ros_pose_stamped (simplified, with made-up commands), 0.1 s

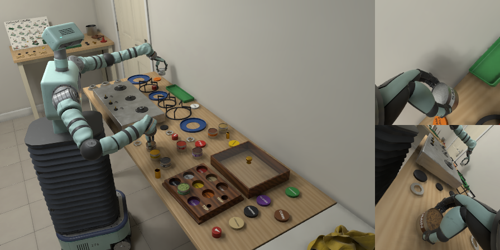R 418 -277 37, 0 0 -100, 26 97 0, 47, tips 13 8 105, 20 69 105, 6 68 106. L 634 555 116, 0 0 -100, -97 -26 0, 45, tips 13 -11 105, 20 -69 105, 5 -69 105. Base. Camera 291 -1684 969, 19 84 -51, 97 -25 -4
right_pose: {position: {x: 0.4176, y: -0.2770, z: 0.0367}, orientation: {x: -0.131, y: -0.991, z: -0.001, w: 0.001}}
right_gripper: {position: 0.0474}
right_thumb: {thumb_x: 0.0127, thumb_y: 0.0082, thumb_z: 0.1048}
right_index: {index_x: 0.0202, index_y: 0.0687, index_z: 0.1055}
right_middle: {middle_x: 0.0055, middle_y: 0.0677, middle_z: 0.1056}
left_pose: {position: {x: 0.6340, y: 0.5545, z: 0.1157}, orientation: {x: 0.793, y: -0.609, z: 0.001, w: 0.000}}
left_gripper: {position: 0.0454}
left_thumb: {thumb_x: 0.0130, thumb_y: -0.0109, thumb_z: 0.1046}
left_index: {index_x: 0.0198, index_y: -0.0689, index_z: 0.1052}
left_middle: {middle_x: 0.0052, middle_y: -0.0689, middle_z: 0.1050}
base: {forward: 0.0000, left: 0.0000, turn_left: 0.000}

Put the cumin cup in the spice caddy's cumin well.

right_pose: {position: {x: 0.4180, y: -0.2769, z: 0.0368}, orientation: {x: -0.131, y: -0.991, z: -0.001, w: 0.001}}
right_gripper: {position: 0.0308}
right_thumb: {thumb_x: 0.0138, thumb_y: 0.0264, thumb_z: 0.1023}
right_index: {index_x: 0.0192, index_y: 0.0588, index_z: 0.1044}
right_middle: {middle_x: 0.0055, middle_y: 0.0596, middle_z: 0.1036}
left_pose: {position: {x: 0.6343, y: 0.5544, z: 0.1159}, orientation: {x: 0.793, y: -0.609, z: 0.001, w: 0.000}}
left_gripper: {position: 0.0305}
left_thumb: {thumb_x: 0.0139, thumb_y: -0.0303, thumb_z: 0.1016}
left_index: {index_x: 0.0188, index_y: -0.0593, index_z: 0.1043}
left_middle: {middle_x: 0.0052, middle_y: -0.0586, middle_z: 0.1031}
